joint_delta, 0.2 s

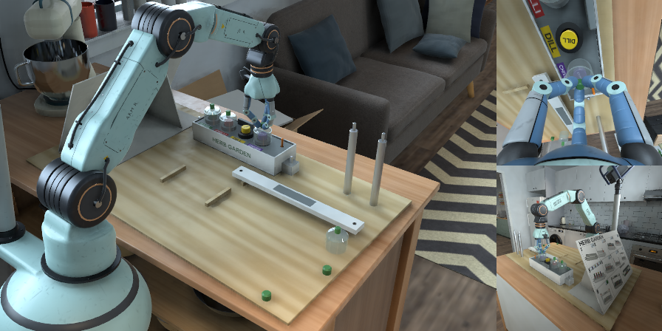R joints 2 32 74 0 65 46, 578 -27 129, 1 -1 -100, 66 -75 2, 9, tips 0 -11 146, 11 7 146, -11 7 146. Torso joints 280. Base. Camera -557 -840 889, 67 51 -54, 60 -80 0

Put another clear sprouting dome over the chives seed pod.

R500502504500494500491t500508496i490494494m510494494 B500500500
